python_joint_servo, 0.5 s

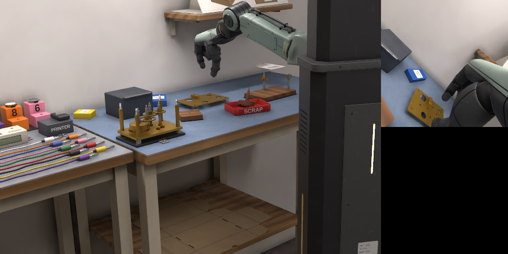R joints -29 -8 115 -15 -52 3, 540 214 153, 38 -5 -92, 84 43 32, 22, tips 19 28 148, 20 85 150, 8 53 89, -13 48 80. Torso joints 809. Base. Camera -1268 537 510, 95 -14 -29, -15 -99 -4
arm.servo_j([-0.513, -0.142, 2.010, -0.269, -0.903, 0.058])
arm.gripper.move(0.022)
arm.move_thumb(0.019, 0.028, 0.148)
arm.move_index(0.020, 0.085, 0.150)
arm.move_middle(0.008, 0.053, 0.089)
arm.move_ring(-0.013, 0.048, 0.080)
torso.move(0.809)
base.move(0.000, 0.000, 0.000)

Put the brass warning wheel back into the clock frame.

arm.servo_j([-0.120, -0.059, 1.850, 0.315, -0.747, -0.530])
arm.move_thumb(0.019, 0.027, 0.148)
arm.move_middle(0.008, 0.053, 0.090)
